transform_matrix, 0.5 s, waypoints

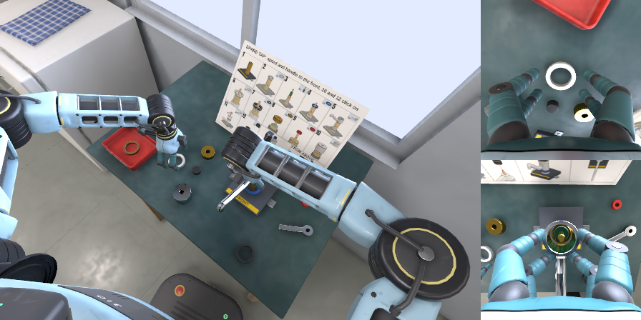R 497 -23 140, 30 -6 -95, -21 -98 0, 40, tips 19 -27 130, 19 29 130, -19 14 129, -19 -14 129. L 488 243 37, 0 0 -100, 98 22 0, 61, tips 18 39 131, 19 -39 131, -19 -38 131, -19 38 131. Base. Camera 193 -96 757, 46 17 -87, 43 -90 5
right matrix: 0.930 -0.212 0.299 0.497 -0.202 -0.977 -0.063 -0.023 0.306 -0.002 -0.952 0.140; gripper: 0.040; thumb: 0.019 -0.027 0.130; index: 0.019 0.029 0.130; middle: -0.019 0.014 0.129; ring: -0.019 -0.014 0.129
left matrix: -0.220 0.976 -0.004 0.488 0.976 0.220 0.001 0.243 0.002 -0.004 -1.000 0.037; gripper: 0.061; thumb: 0.018 0.039 0.131; index: 0.019 -0.039 0.131; middle: -0.019 -0.038 0.131; ring: -0.019 0.038 0.131
base: 0.000 0.000 0.000

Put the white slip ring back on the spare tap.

right matrix: 0.931 -0.212 0.297 0.497 -0.203 -0.977 -0.062 -0.025 0.303 -0.003 -0.953 0.140; gripper: 0.026; thumb: 0.019 -0.001 0.120; index: 0.020 -0.012 0.108; middle: -0.018 -0.010 0.116; ring: -0.018 0.011 0.116
left matrix: -0.221 0.975 -0.001 0.488 0.975 0.221 0.000 0.241 0.000 -0.001 -1.000 0.036; index: 0.019 -0.039 0.132; ring: -0.019 0.039 0.131
